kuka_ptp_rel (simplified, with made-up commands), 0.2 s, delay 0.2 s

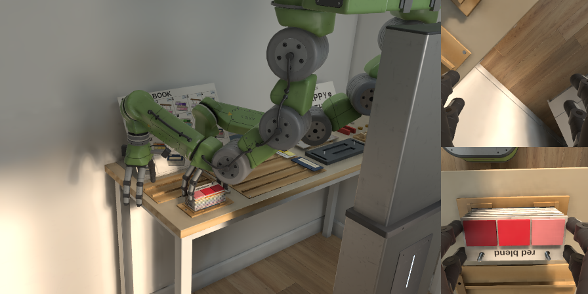R joints -50 25 16 59 136 124 95, 412 200 51, 0 0 -100, -3 100 0, 116, tips 18 -66 147, 18 66 147, -18 65 147, -18 -66 147. L joints 29 4 29 82 117 152 45, 454 402 90, 0 0 -100, -73 69 0, 126, tips 18 72 146, 18 -72 147, -18 -71 147, -18 72 147. Torso joints 759. Base. Camera -585 902 711, 73 -56 -39, -59 -81 4

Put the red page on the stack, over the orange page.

R: PTP_REL {A1 -0.02, A2 -0.31, A3 0.17, A4 0.28, A5 -0.12, A6 0.19, A7 -0.10}
R: GRIP(101.6)
R: SET_thumb({thumb_x 0.1, thumb_y -4.0, thumb_z -0.2})
R: SET_index({index_x 0.0, index_y 5.3, index_z -1.5})
R: SET_middle({middle_x 0.0, middle_y 6.6, middle_z -0.8})
R: SET_ring({ring_x 0.0, ring_y -6.4, ring_z -1.0})
L: PTP_REL {A1 0.01, A2 -0.08, A3 0.08, A4 0.05, A5 -0.05, A6 0.07, A7 -0.06}
